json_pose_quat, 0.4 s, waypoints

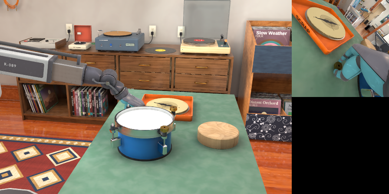R 719 -121 18, 0 0 -100, 99 -10 0, 10, tips 15 26 122, 16 65 123, 6 36 86, -9 31 78, -19 32 70. Base. Camera 449 -1343 592, 24 91 -35, 97 -25 0
{"arm": {"position": [0.719, -0.121, 0.018], "rotation": [0.003, -0.742, -0.671, 0.000], "gripper": 0.010, "thumb": [0.015, 0.026, 0.122], "index": [0.016, 0.065, 0.123], "middle": [0.006, 0.036, 0.086], "ring": [-0.009, 0.031, 0.078], "little": [-0.019, 0.032, 0.070]}, "base": [0.000, 0.000, 0.000]}

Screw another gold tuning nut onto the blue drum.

{"arm": {"gripper": 0.000, "thumb": [0.016, 0.040, 0.118], "index": [0.018, 0.051, 0.120], "middle": [0.006, 0.034, 0.082], "ring": [-0.008, 0.030, 0.074], "little": [-0.017, 0.031, 0.066]}}
